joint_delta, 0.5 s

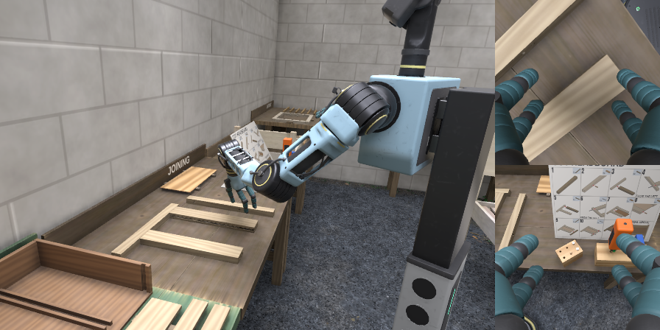R joints -6 56 25 115 83 -66 69, 516 -366 1141, 71 41 -57, 50 -87 0, 75, tips 19 -46 131, 19 46 131, -19 46 131, -19 -46 131. L joints 35 18 -33 72 49 -90 12, 519 124 871, -4 -31 -95, -97 22 -3, 76, tips 19 46 131, 19 -46 131, -19 -46 131, -19 46 131. Torso joints 794. Base. Camera -235 938 1376, 64 -70 -31, -73 -68 4

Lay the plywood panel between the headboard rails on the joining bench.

R502502499498504497499501t500500500i500500500m500501500r500500500 L473437505524466528658499t500500499i500500500m500500500r500500500 B500500500
